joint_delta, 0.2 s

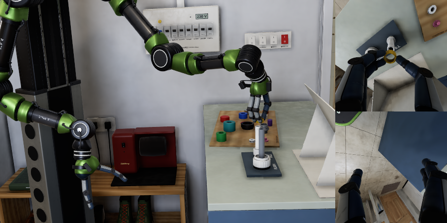R joints -25 -31 103 -17 -74 -21, 296 -146 834, 47 28 -83, 42 76 50, 126, tips 0 -75 146, 12 74 147, -12 74 147. L joints -2 37 61 -40 -91 -100, 695 266 1045, 0 0 -100, 17 99 0, 20, tips 0 18 145, 12 -20 146, -12 -18 146. Torso joints 796. Base. Camera 1333 -1200 1500, -56 79 -26, 82 57 -5

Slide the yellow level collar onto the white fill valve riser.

Rt500500500i500500500m500500500 L502483503500512507485t500492497i500507498m500506498 B500500500
